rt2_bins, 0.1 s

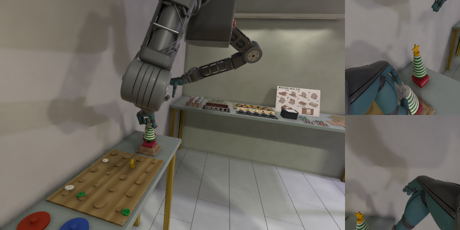R 259 -304 266, 31 52 -79, 95 -20 24, 96, tips 15 -12 123, 21 106 124, 4 106 125, -13 107 122. L 250 -26 131, -14 -28 -95, -89 45 0, 24, tips 16 -20 107, 16 -74 108, 6 -44 68, -10 -42 61. Base. Camera -83 799 479, 24 -92 -30, -96 -27 7

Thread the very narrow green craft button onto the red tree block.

0 128 128 128 128 128 128 0 128 128 128 128 128 128 128 128 128 128 128 128 130 133 130 128 128 128 190 128 128 128 128 128 128 128 128 128 128 128 128 128 128 128
